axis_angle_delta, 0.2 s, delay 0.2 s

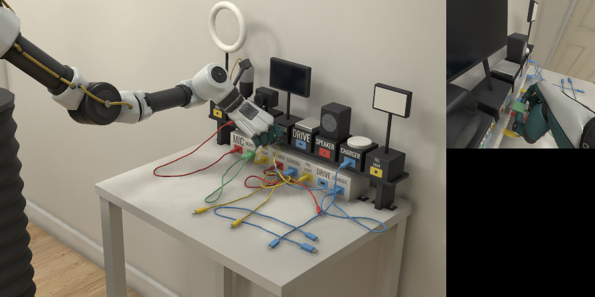R 598 -522 92, 46 -7 -88, -15 -99 0, 6, tips 18 32 107, 18 61 108, 6 45 63, -10 42 56, -22 42 51. Base. Camera -818 -1371 809, 75 52 -41, 58 -82 1

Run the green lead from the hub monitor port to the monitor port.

position: 0.1 0.1 -0.2; gripper: 0.0; thumb: 0.3 2.6 -1.7; index: 0.5 -2.4 -1.7; middle: 0.0 0.0 0.0; ring: 0.0 0.0 0.0; little: 0.1 -0.1 0.1
base: 0.0 0.0 0.0
